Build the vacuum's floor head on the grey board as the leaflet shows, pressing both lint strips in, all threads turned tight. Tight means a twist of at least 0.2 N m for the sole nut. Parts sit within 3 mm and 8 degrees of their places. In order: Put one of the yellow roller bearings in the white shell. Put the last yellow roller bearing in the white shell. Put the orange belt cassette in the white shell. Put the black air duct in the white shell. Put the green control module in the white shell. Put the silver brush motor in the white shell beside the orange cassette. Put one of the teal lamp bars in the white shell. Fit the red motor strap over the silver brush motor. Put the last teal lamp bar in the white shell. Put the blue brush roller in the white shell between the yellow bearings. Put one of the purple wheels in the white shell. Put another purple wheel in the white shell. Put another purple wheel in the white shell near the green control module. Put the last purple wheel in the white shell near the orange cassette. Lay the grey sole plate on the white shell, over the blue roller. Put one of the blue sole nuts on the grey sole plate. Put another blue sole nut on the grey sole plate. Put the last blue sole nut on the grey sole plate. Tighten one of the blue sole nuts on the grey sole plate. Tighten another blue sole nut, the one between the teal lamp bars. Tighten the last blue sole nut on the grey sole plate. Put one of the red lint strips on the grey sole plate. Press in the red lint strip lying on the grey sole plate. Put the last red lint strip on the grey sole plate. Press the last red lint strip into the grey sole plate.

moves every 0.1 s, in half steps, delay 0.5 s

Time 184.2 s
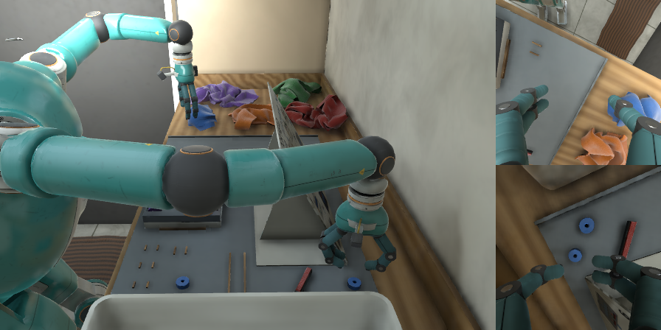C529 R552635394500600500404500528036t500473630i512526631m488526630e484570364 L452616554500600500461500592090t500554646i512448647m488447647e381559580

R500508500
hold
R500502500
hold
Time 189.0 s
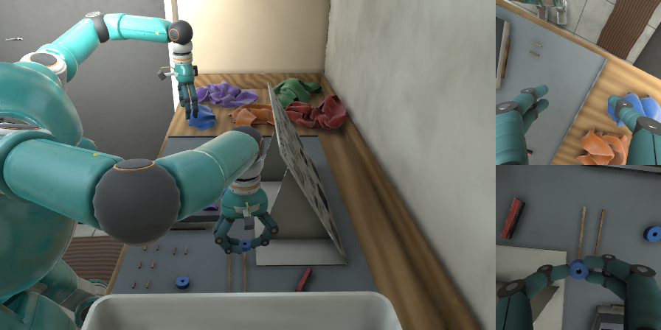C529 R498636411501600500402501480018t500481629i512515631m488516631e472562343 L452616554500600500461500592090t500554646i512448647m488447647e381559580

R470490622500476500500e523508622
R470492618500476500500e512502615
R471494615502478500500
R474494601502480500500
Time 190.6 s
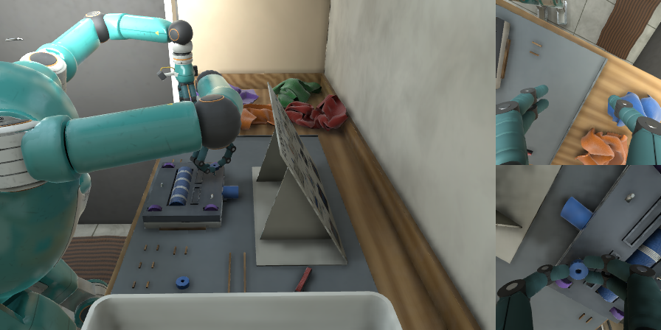C529 R478634486500600500423500436018t500480629i512515631m488515631e486569412 L452616554500600500462500592090t500554646i512448647m488447647e381559580

hold
R500502498500494500500
R501504496500488500500
R500506498500482500500
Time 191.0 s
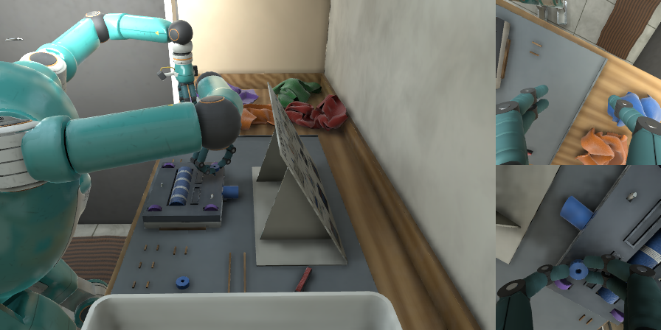C529 R478634486500600500423500436018t500480629i512515631m488515631e486569412 L452616554500600500461500592090t500554646i512448647m488447647e381559580

R500506500500476500500
R500508500500466500500e500498500
R500508500500456500500
R500506500500452500500
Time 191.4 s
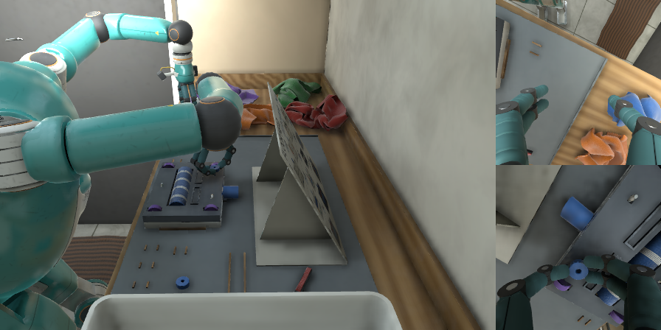C529 R478635485500600500425500434018t500480629i512515631m488515631e486569411 L452616554500600500461500592090t500554646i512448647m488447647e381559580

R500508500500454500500
R500506500500464500500
R500504500500474500500
R500504500500486500500
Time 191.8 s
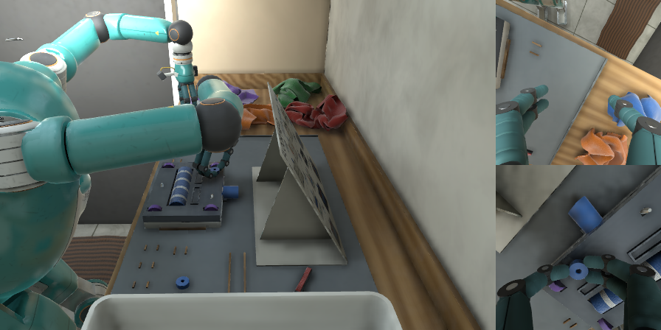C529 R478636485500600500441500419018t500480629i512515631m488515631e487570411 L452616554500600500461500592090t500554646i512448647m488447647e381559580

hold
hold
R500502498500508500500i500496498
R500502498500522500500t500506498i500494497m500494497
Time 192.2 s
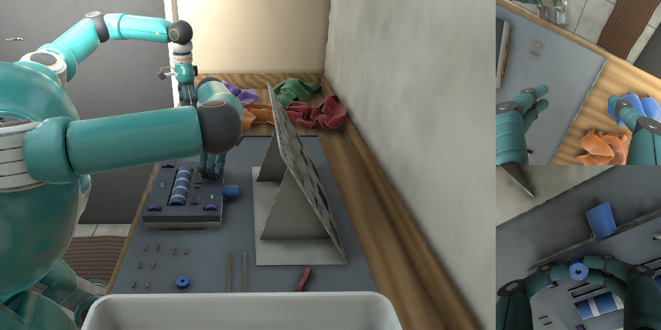C529 R478637485500600500469500405017t500480629i512514631m488515630e487571411 L452616554500600500461500592090t500554646i512448647m488447647e381559580

R498502500500558500500t500507498e500496502
R498502500500594500500t500508497i500494497m500493497
R498502500500610500500e500494502
R498502500500612500500
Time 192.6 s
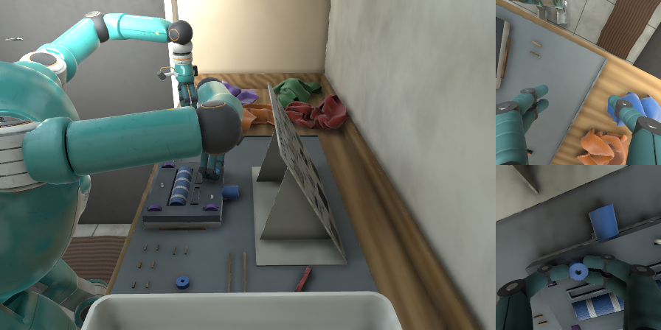C529 R478638485500600500472500404017t500480629i512514631m488515630e487571411 L452616554500600500461500592090t500554646i512448647m488447647e381559580

R498502500500612500500
R498502500502612500500e500496500
R498502502500614498500
R498502502500612500500
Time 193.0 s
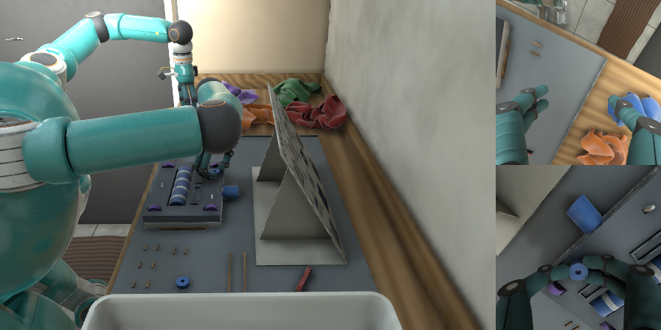C529 R478638485500600500428500430017t500481629i512514630m488515630e487571411 L452616554500600500461500592090t500554646i512448647m488447647e381559580

R500502502500612500500e499496504
R500502502500612500500
R500502502500612498500
R500502502502614498500e499496504
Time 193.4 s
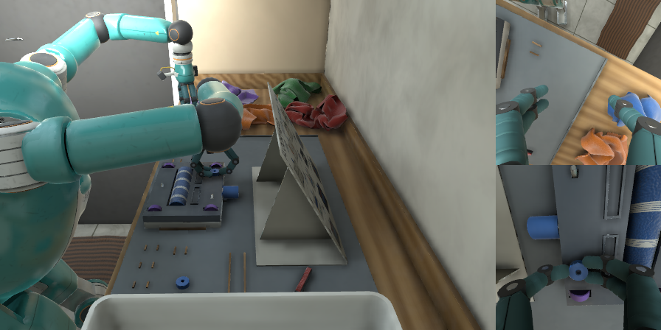C529 R478638485500600500400500507016t500481629i512513630m488515630e487570411 L452616554500600500461500592090t500554646i512448647m488447647e381559580

R502502502502612500500
R502502502502612500500e498490500
R502502502500612500500
R502502502500612500500
